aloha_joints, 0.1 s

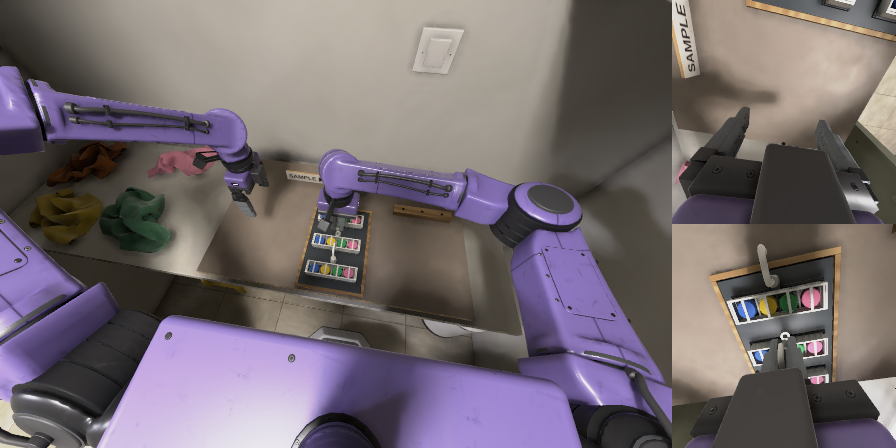R joints 86 11 86 92 -61 -104 115, 438 53 88, 0 0 -100, -2 -100 0, 11. L joints 148 41 19 114 -39 -66 -37, 460 283 140, 0 0 -100, -100 2 0, 94. Torso joints 779. Base. Head 9 59. Camera 117 11 629, 51 8 -86, 15 -99 0
[2.584, 0.723, 0.329, 1.989, -0.685, -1.160, -0.645, 1.00, 1.505, 0.191, 1.507, 1.605, -1.068, -1.806, 2.005, 0.12, 0.779, 0.000, 0.000, 0.000, 0.151, 1.030]

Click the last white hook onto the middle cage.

[2.584, 0.723, 0.329, 1.988, -0.685, -1.160, -0.646, 1.00, 1.481, 0.188, 1.487, 1.598, -1.107, -1.775, 1.990, 0.00, 0.779, 0.000, 0.000, 0.000, 0.152, 1.029]
